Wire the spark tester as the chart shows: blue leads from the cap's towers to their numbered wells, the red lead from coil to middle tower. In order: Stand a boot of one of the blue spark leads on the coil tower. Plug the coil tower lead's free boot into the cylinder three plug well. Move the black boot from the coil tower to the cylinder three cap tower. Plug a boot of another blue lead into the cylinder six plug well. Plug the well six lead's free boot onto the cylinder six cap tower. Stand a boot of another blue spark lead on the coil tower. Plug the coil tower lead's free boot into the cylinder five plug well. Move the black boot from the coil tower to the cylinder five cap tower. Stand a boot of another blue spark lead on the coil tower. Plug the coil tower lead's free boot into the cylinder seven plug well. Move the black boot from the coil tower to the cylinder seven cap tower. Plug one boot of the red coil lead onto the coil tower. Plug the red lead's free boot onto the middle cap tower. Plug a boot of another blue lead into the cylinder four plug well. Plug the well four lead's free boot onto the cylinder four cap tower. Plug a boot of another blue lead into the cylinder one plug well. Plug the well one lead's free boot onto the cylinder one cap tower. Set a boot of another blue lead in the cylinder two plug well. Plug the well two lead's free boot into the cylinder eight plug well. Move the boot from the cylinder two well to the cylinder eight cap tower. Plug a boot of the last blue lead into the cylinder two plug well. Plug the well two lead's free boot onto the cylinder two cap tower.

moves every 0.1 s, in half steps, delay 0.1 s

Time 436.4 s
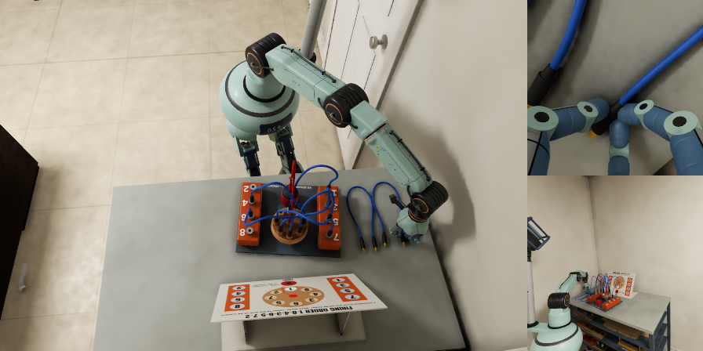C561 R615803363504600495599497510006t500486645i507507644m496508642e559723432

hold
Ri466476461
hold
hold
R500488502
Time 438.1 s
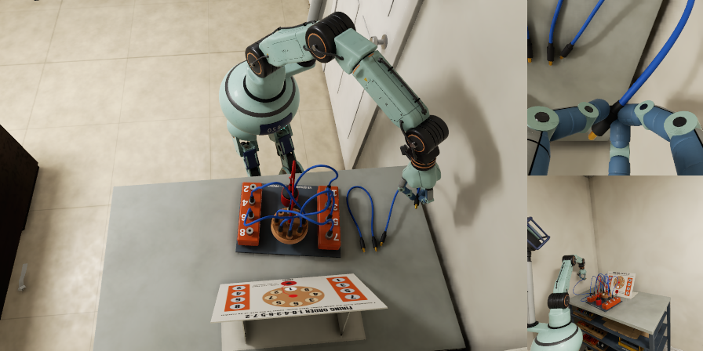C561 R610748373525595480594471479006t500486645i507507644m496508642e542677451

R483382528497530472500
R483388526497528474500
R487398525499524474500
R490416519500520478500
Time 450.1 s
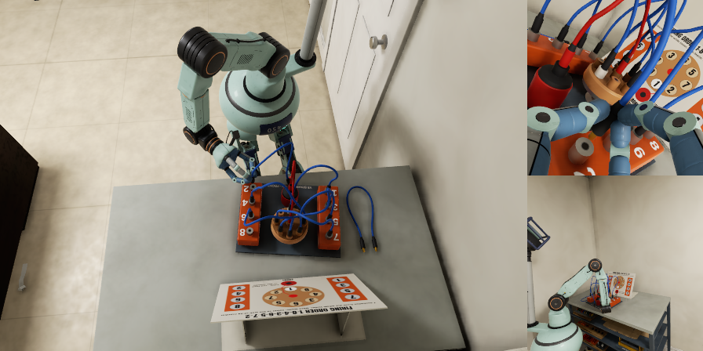C561 R488773400573507432432492427006t500486645i506508644m496508643e458684445

R501520494
R500512496
R500508500
R500508500
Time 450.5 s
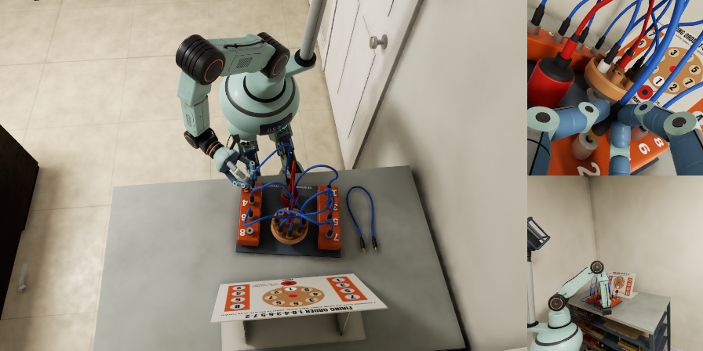C561 R488777399573506432432491427006t500486645i506508644m496508643e457688442

R500508500
R500506500
R500504500
hold
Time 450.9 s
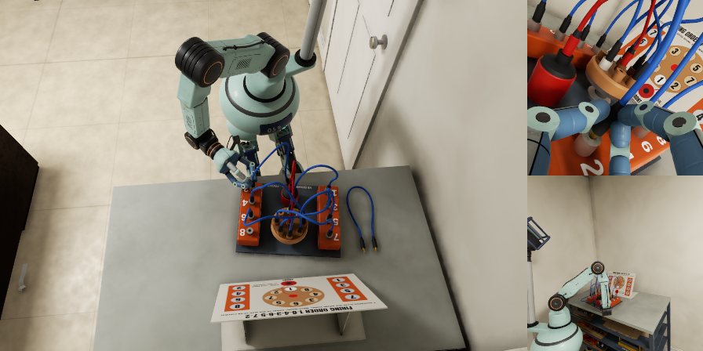C561 R488779399573506432432491427006t500486645i506508644m496508643e456689441

Rt500529481i471479471m526480474
Rt500532477i468477465m529478468
Rt500535474i465476460m531476463
R500502500
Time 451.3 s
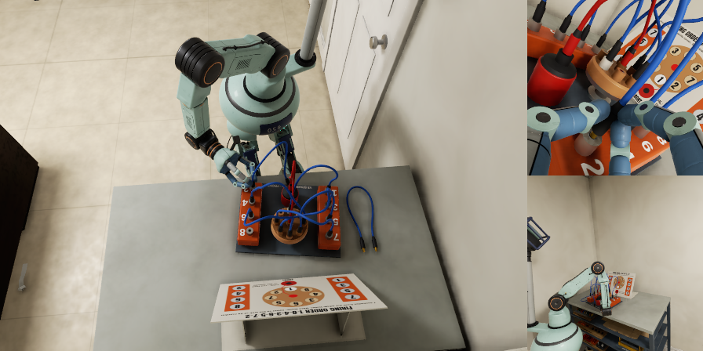C561 R488779399573506432432491427006t500486645i506508644m496508642e456689441

R500506500t500534474
R500510500
R500512500
R500512500
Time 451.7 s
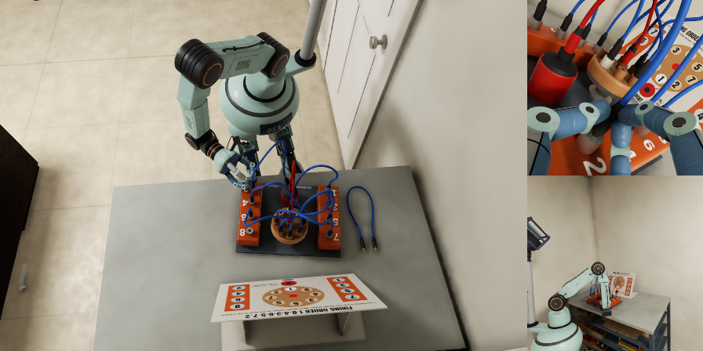C561 R488780400573506432432491427006t500487645i506508644m496508642e456690441

R500510500
hold
hold
hold
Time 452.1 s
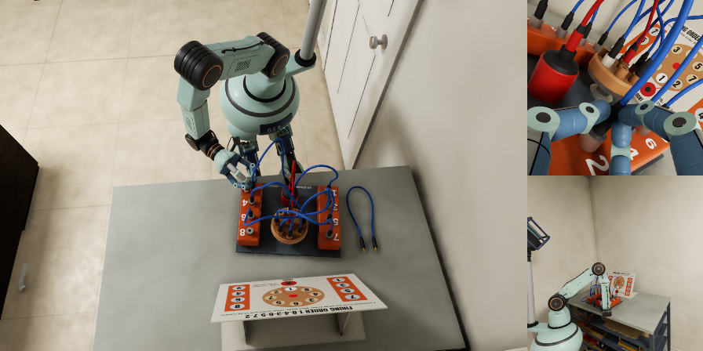C561 R488781400573506432432491427006t500487645i507508644m496508642e455691440

hold
hold
hold
R500502500t500533475i465476461m531477464
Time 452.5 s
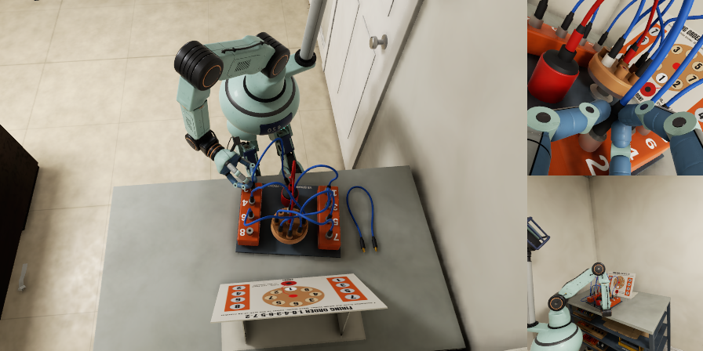C561 R488781400573506432432491427006t500487645i507508644m496508642e455691440

Rt500525483i473481474m523482477
Rt500506496i494493494m504494496
Rt500492501i511503502m487504503
Rt500490502i514504503m485505504
R500500498t500490502i515504503m484505504
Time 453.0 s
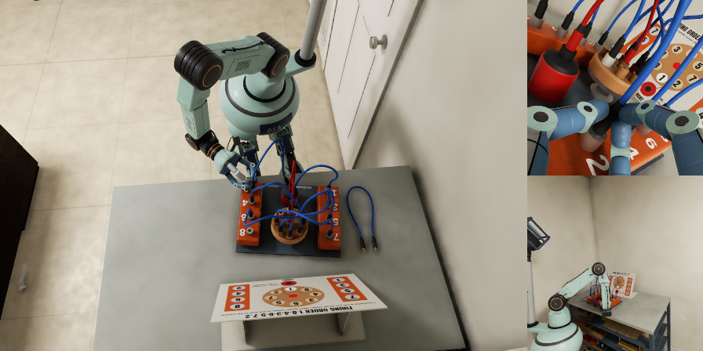C561 R488781400573506432432491427010t500484645i509508644m495509642e455691440

Rt500495502i509503502m490501503
Rt500499500i502501500m496499501
Rt500502500i499500500
Ri498500500
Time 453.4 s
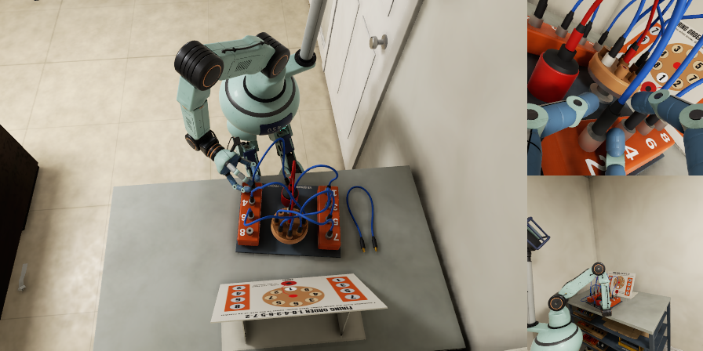C561 R488781399573506432432491427033t500476647i522512647m479512647e455691440

R498500502t500501500
R489498511
R477496524504500498500
R468488535512500499500
R467478543520500500500
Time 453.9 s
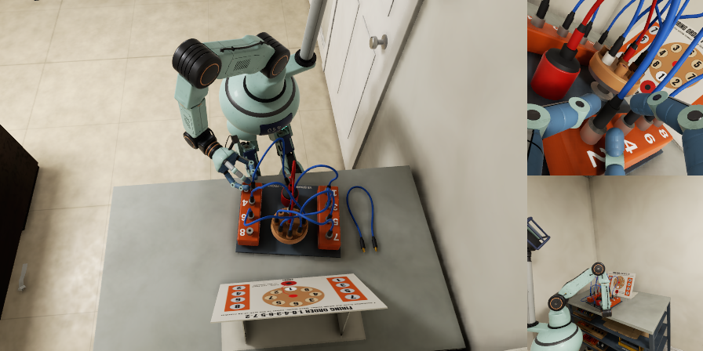C561 R486780401573507432432491427031t500477647i520512647m479512647e453690443

R481460544536502502500
R500444540552504505500t500498500i501501500m499501500
R518432538563504511500
R526426537569504513500
